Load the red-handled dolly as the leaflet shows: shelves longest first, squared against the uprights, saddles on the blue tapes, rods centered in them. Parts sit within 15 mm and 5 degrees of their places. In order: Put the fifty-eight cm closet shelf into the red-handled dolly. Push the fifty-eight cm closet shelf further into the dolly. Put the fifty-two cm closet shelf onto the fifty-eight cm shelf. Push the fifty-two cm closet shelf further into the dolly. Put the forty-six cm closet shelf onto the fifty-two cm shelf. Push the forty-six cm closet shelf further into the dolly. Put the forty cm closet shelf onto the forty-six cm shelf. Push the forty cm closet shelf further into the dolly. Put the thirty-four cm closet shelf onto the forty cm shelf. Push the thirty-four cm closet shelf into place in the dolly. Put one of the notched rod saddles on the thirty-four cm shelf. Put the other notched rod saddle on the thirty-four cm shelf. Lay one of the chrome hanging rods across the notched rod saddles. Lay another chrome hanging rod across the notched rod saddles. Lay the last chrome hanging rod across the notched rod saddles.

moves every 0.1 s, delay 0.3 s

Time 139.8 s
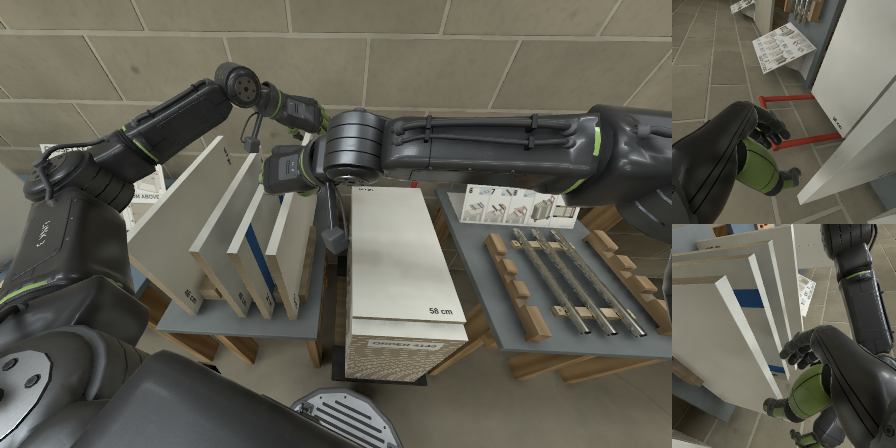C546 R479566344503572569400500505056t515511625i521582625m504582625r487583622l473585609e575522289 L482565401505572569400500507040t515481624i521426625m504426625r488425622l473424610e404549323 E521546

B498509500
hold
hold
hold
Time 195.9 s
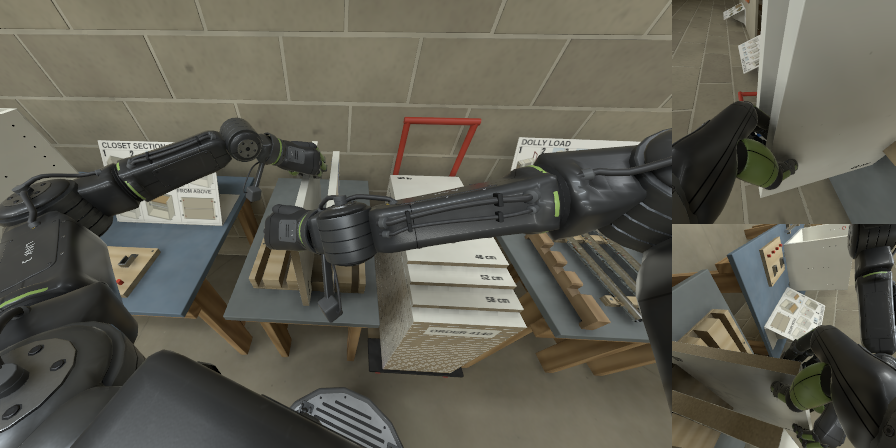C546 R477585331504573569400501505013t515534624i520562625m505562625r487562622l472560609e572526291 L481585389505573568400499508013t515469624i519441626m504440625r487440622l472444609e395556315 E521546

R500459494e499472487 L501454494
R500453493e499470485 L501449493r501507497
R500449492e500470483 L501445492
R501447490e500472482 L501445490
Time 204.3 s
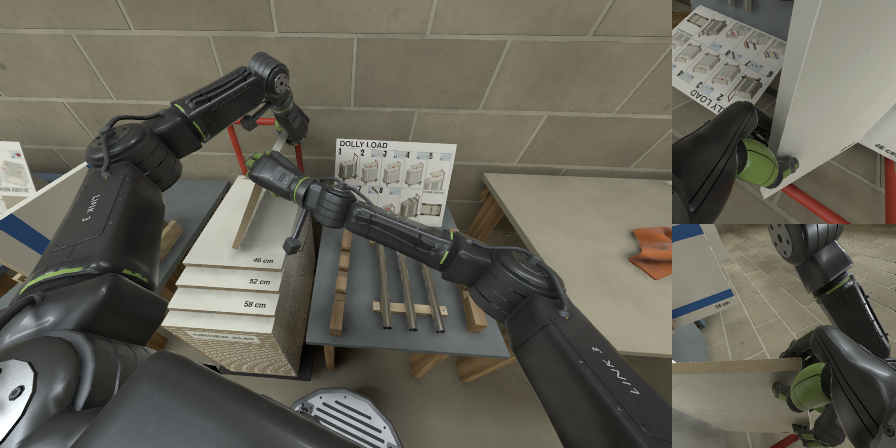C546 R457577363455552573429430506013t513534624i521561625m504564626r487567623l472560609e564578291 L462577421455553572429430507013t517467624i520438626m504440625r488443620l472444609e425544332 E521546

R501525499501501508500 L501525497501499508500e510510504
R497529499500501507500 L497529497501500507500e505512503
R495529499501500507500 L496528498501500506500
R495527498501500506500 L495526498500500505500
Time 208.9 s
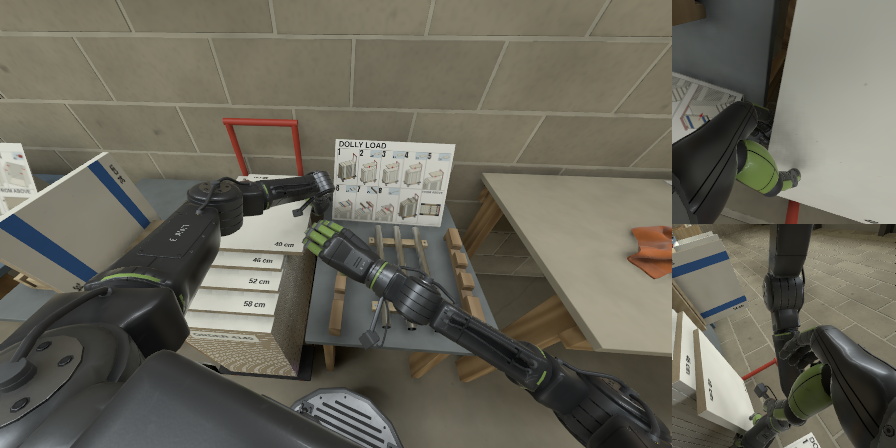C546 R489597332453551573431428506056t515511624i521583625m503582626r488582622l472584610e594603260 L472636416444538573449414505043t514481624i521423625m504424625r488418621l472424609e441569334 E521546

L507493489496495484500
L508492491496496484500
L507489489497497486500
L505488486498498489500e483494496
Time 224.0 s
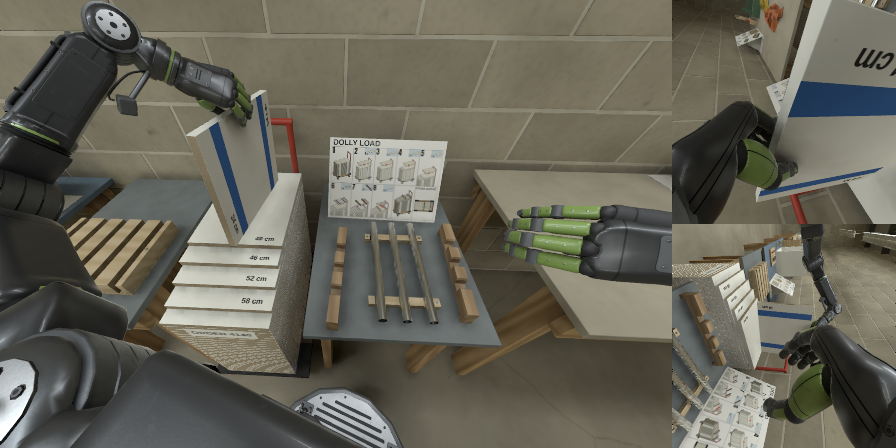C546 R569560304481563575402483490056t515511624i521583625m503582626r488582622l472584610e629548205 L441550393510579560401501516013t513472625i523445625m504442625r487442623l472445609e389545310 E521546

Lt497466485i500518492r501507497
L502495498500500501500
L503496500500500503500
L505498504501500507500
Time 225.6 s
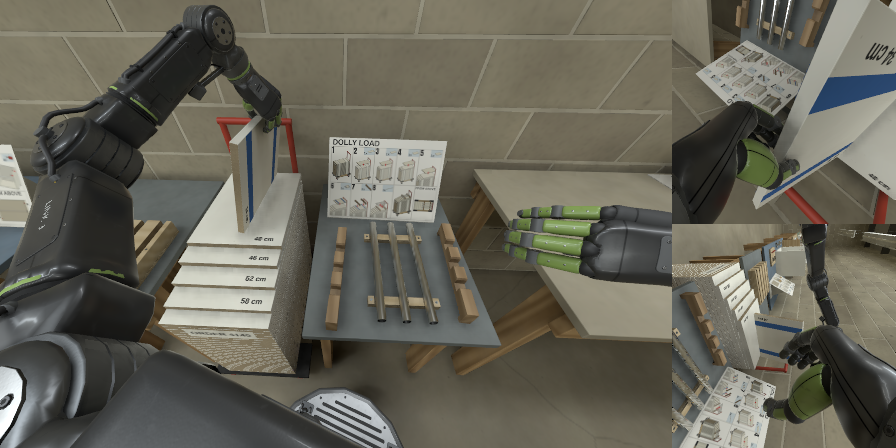C546 R568560304481563575402483490056t515511624i521583625m503582626r488582622l472584610e629548205 L449561412465570563418445516014t517471625i529441626m504442625r488446621l472445609e415538328 E521546

L516515499501500509500t495469486i497524489m501506497r500504498e514503506
L517516496501500509500t494470487i500529488m501507497r500501499e513504505
L515519496501500509500i497525490e512506505
L512520498500500509500e514507505
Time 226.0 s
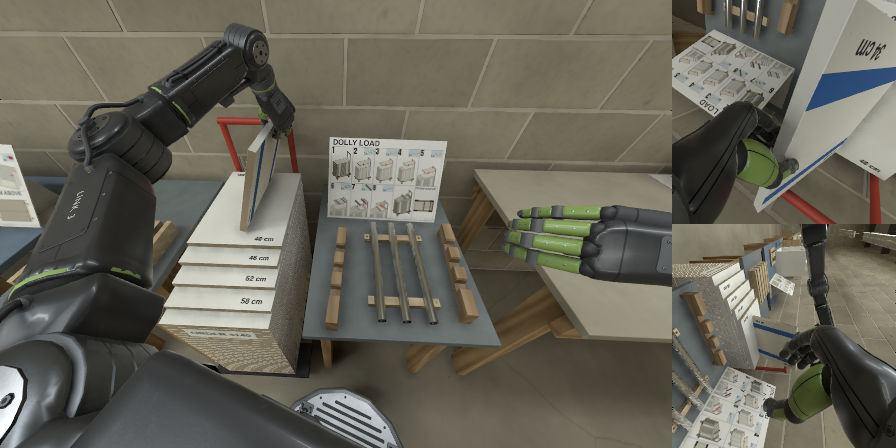C546 R568560304481563575402483490056t515511624i521583625m503582626r488582622l472584610e629548205 L454568416455563563427433515014t516468624i520437627m503441626r488447620l472445609e422539331 E521546

L509521498500500508500i497525489e512507505
L502526498500499507500t498471487i502527488e507509503
L495530498500499507500e503511502
L492532499499500506500t499471488i496524490e501513501
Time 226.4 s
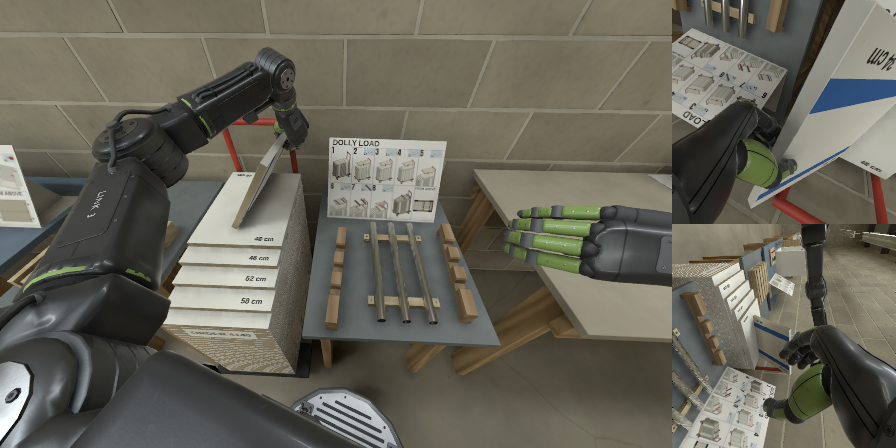C546 R568560304481563575402483490056t515511624i521583625m503582626r488582622l472584610e629548205 L460577416448557564435425514014t511468624i517438626m504440626r488444621l472445609e426542334 E521546

L492532499499500505500
L494534499499499505500t502472488i499525489m501509496
L499535498500499504500
L505535498500500503500t505473489m500510495r501509496
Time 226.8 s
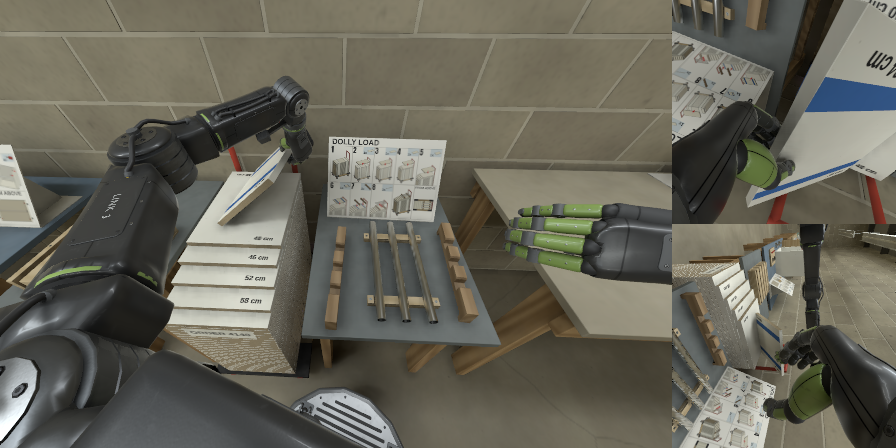C546 R568560304481563575402483490056t515511624i521583625m503582626r488582622l472584610e629548205 L459590416443551564443419514013t510468623i518439626m504439626r487441622l472445609e426547334 E521546

L509536498500500503500
L510536498500500504500t505473490i496523490m500511495
L509536498500500503500t507474490r501512495
L507533498500500502500
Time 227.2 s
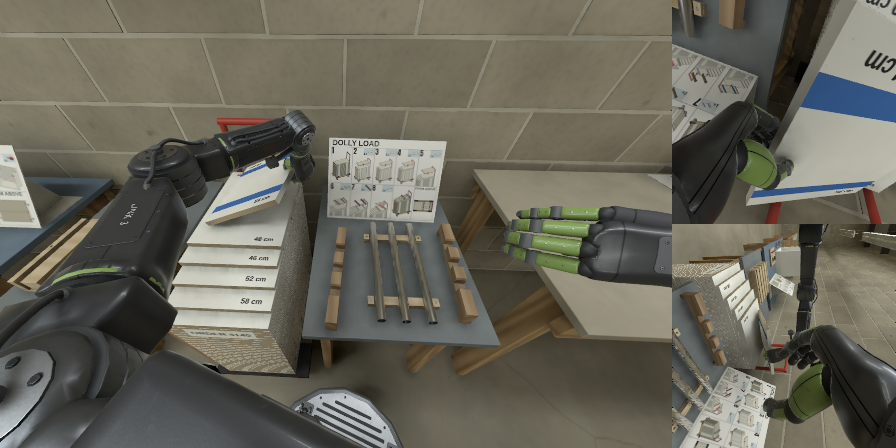C546 R568560304481563575402483490056t515511624i521583625m503582626r488582622l472584610e629548205 L459604416440548564447416513012t509467623i524440626m505439627r487438623l472445609e429553335 E521546

L505529498500500502500t511474491i503524490e515512501
L503524499500501501500t513474491
L501519499499501500500
L500513499t514474491i498522490m500513494
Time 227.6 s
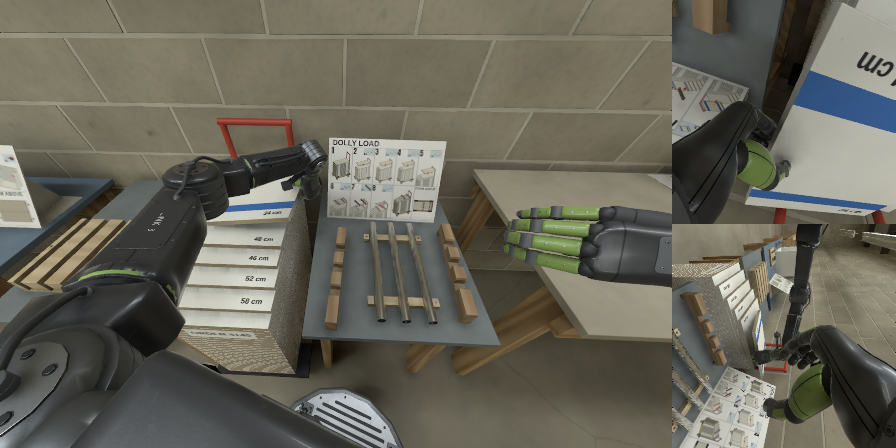C546 R568560304481563575402483490056t515511624i521583625m503582626r488582622l472584610e629548205 L463620415436543564453413513012t506466622i516440626m504438627r487435623l472445609e436561336 E521546

L499508499
L499504499t516474491r501516493
hold
L500499499499500497500t519473490i502523490m500512494
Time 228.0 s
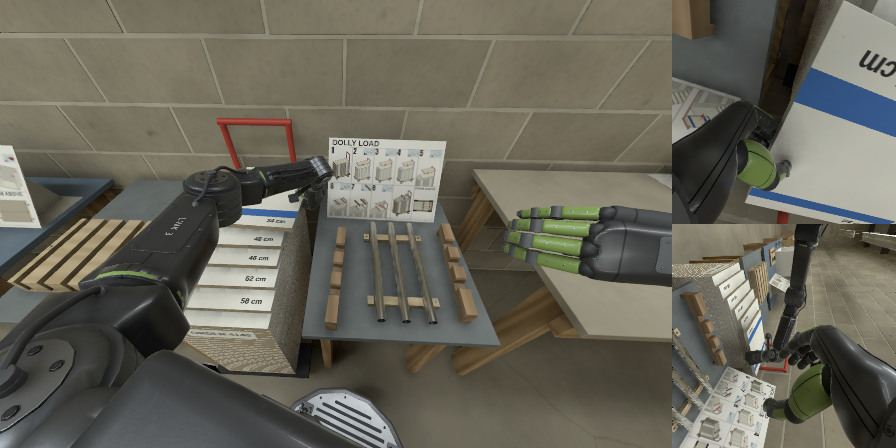C546 R568560304481563575402483490056t515511624i521583625m503582626r488582622l472584610e628548205 L464630415435540564457410512012t506466622i519440626m505438627r487433624l472445609e441565336 E521546

hold
Lt520473490i500522490
hold
Lt513477492i492518492m500510495r500511495
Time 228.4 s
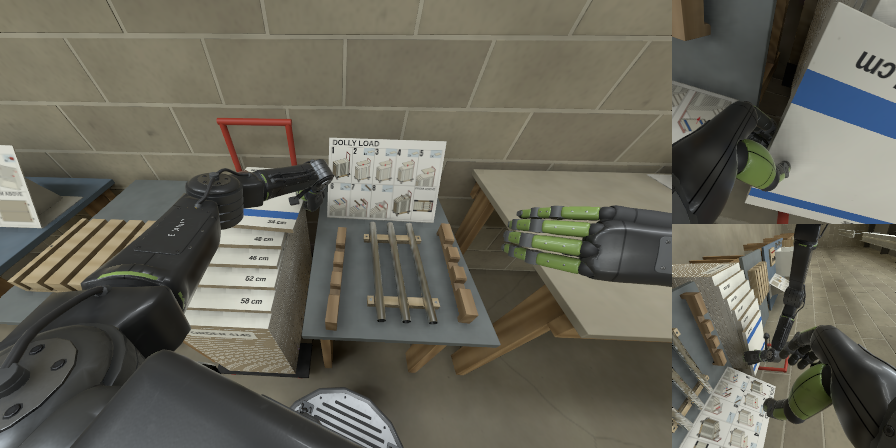C546 R568560304481563575402483490056t515511624i521583625m503582626r488582622l472584610e629548205 L464630415435539565458410512012t508467622i524442626m504438627r488434624l472445609e442565336 E521546

L499499499498500496500t506491498i498506498m500504498r500505498
Lt500501500i503500500m500499500r500499500l500499500
L499500499499500496500t501503501i503498500m500497500r500497500l500497500
L500499499t501506500i503497499m500496499r500496500l500494500
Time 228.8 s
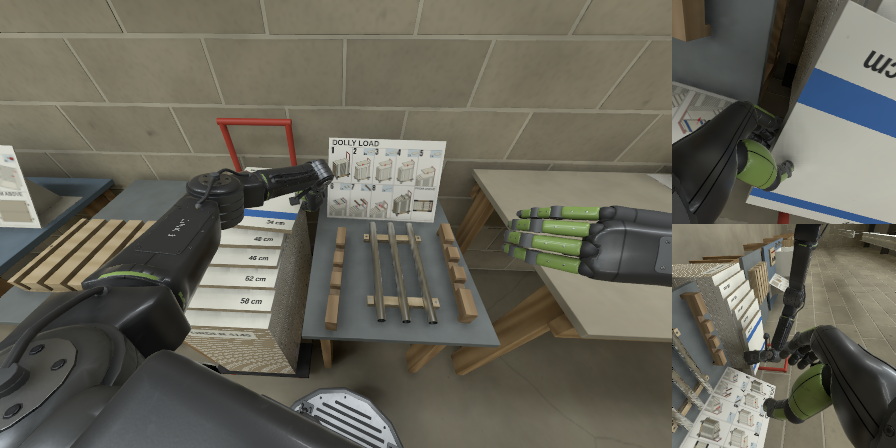C546 R568560304481563575402483490056t515511624i521583625m503582626r488582622l472584610e629548205 L464631415435540564458410513013t509468623i526442626m504438627r488434623l472445609e442565336 E521546

L501498499499501496500t504515501i501486499m501489498r500489499l499484501
Lt505514501i495484499m501489498r500490498l500482500
L501498498500500496500t504507501i492485499m500491498r500495498
L502499497501499494500t502500501i494496500m500498500r500502499l501492499
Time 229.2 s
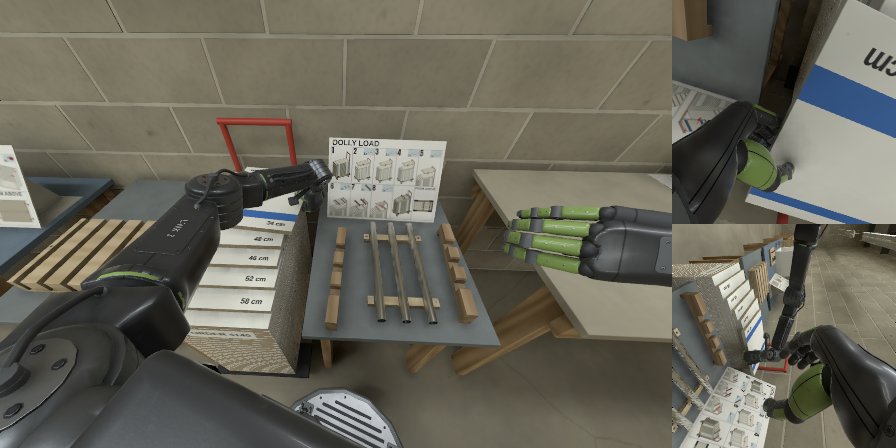C546 R568560304481563575402483490056t515511624i521583625m503582626r488582622l472584610e629548205 L464631415436543564455412513022t510472623i530438626m504433627r488428624l472441609e441566335 E521546

L502499496503499490500t501497500i496502500
L503497494505498487500m500502500r500503500
L503495494505497485500t501499500i498502500
L504495493505497484500
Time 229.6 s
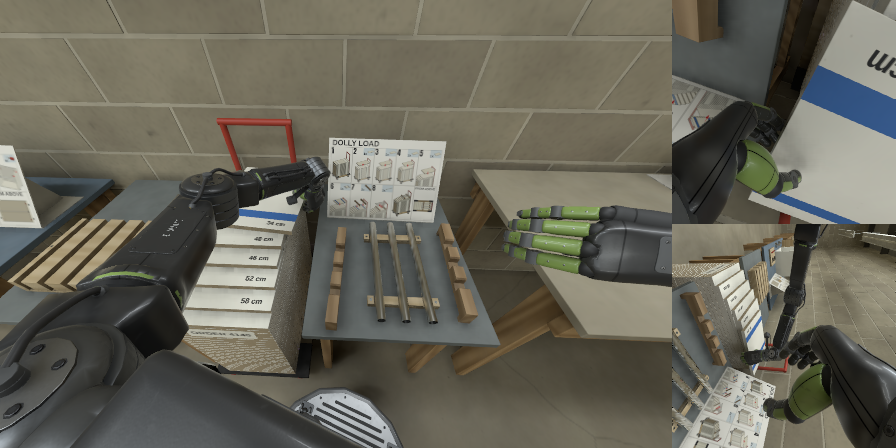C546 R568560304481563575402483490056t515511624i521583625m503582626r488582622l472584610e629548205 L465631415439546564449415513045t514483624i523422625m504423625r488422622l472425609e439565335 E521546

L505492494502497484500
L505489495499498486500
L500488497499499490500
L492489498499499495500
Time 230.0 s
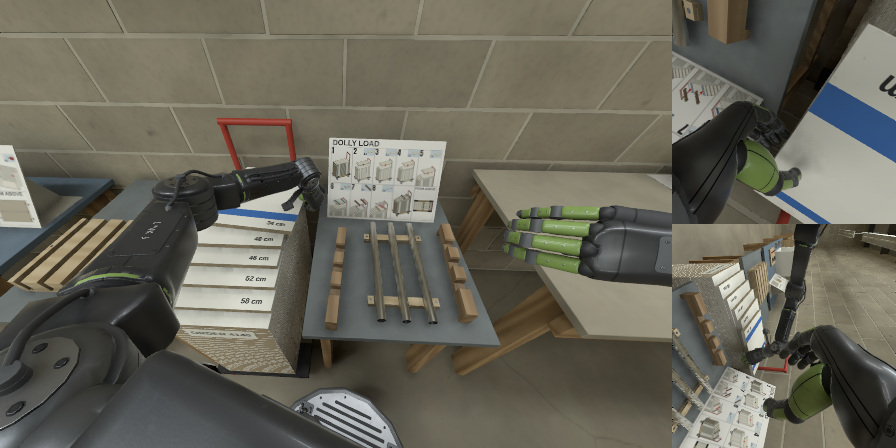C546 R568560304481563575402483490056t515511624i521583625m503582626r488582622l472584610e629548205 L468630413448555566430429504040t515481624i521426625m504425625r488424622l472423609e426565333 E521546

L484493500
L481497502500500499500
L480499504
L479500506i500503500
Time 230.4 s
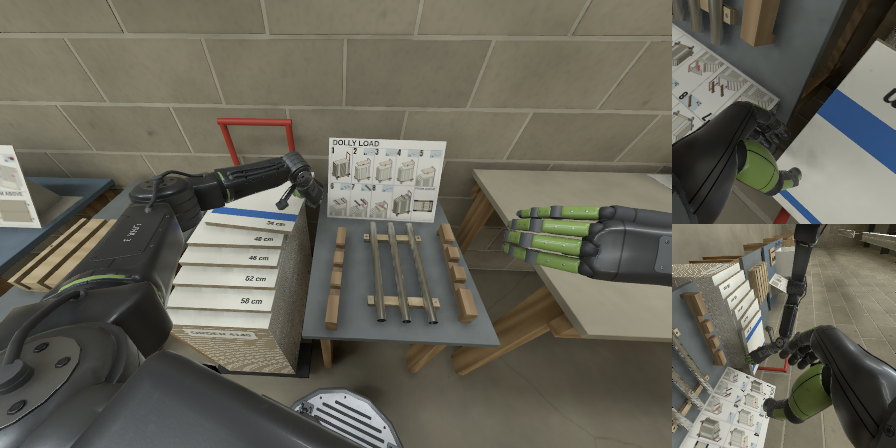C546 R568560304481563575402483490056t515511624i521583625m503582626r488582622l472584610e629548206 L467625412455563563421439504040t515481624i521426625m504425625r488425622l472423609e420564331 E521546

L481500508e497495500
L483500509i500504500e499497500
L485499508i500504500
L485500507i500507500
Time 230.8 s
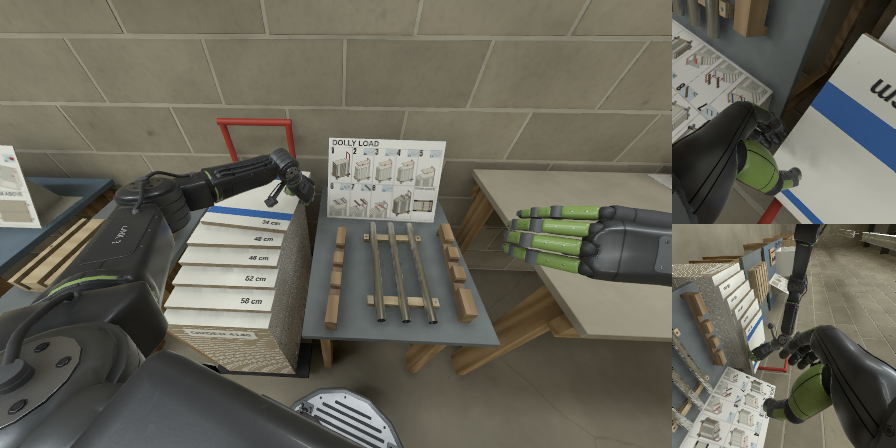C546 R568560304481563575402483490056t515511624i521583625m503582626r488582622l472584610e629548206 L461625413455563564420439504041t515481624i521423625m504425625r488425622l472423609e417564330 E521546

L490497505
L494493503i500509500m500502500
L503486498501497499500i499511499m500503500
L514479492501495496500i499513499m500504500
